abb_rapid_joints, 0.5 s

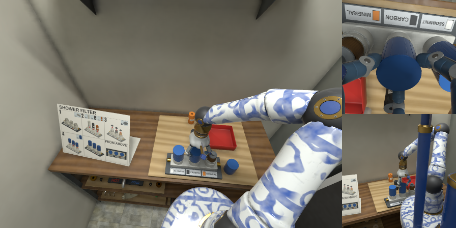R joints 47 36 68 130 -49 46 -10, 393 63 162, 0 0 -100, 41 91 0, 51, tips 0 -33 146, 29 17 147, -30 16 146. Torso joints 556. Base. Head 4 47. Camera 20 157 820, 68 5 -73, 8 -100 0
MoveAbsJ [46.6,36.3,68.2,130.2,-49.0,46.3,-10.4], vmax, fine, tool0;
g_MoveTo 50.9;
Set_thumb [0.0,-33.2,146.4];
Set_index [28.5,16.8,146.5];
Set_middle [-29.7,16.4,146.1];
Set_torso [555.9];
Set_base [0.0,0.0,0.0];
Set_head [4.5,47.1];

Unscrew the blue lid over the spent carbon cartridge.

MoveAbsJ [52.4,48.5,78.9,130.3,-60.4,57.0,-66.4], vmax, fine, tool0;
g_MoveTo 36.1;
Set_thumb [0.0,-22.2,142.8];
Set_index [14.7,7.4,141.3];
Set_middle [-14.7,10.5,142.1];
